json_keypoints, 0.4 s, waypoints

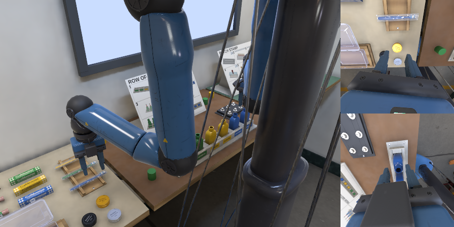R 264 -459 131, -1 0 -100, -100 -8 1, 45. L 334 309 149, 0 0 -100, -22 -97 0, 45. Base. Camera -326 531 710, 66 -57 -49, -66 -75 -2
{"right": {"points": [264.6, -458.8, 250.8, 296.2, -456.5, 130.6, 231.5, -461.5, 131.1]}, "left": {"points": [333.1, 308.4, 268.6, 326.4, 277.0, 148.5, 340.9, 340.2, 148.7]}, "base": [0.0, 0.0, 0.000]}

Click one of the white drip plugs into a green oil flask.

{"right": {"points": [334.4, -490.8, 243.7, 346.8, -479.7, 123.2, 316.1, -504.0, 124.2]}, "left": {"points": [333.5, 308.1, 268.6, 326.8, 276.7, 148.5, 341.3, 339.9, 148.7]}, "base": [-0.1, 0.1, 0.000]}
